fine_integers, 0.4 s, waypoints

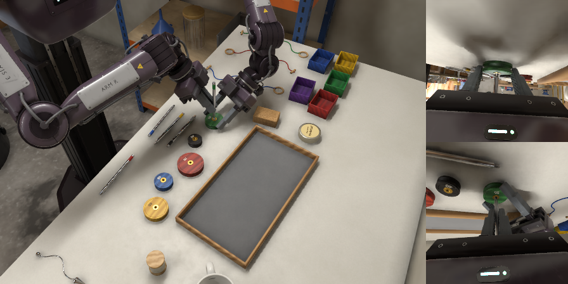R 415 129 865, 53 22 -82, -37 93 1, 7. L 423 133 819, -27 -75 -60, 94 -34 0, 54. Camera 846 -446 1571, -38 52 -77, 81 59 0
41542,12929,86525,-4759,24928,1645,702,42256,13273,81871,19828,14001,-9919,5410

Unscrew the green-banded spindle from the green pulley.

41848,12601,86433,-14306,21690,4588,0,42295,13306,81860,19878,13964,-9927,4455
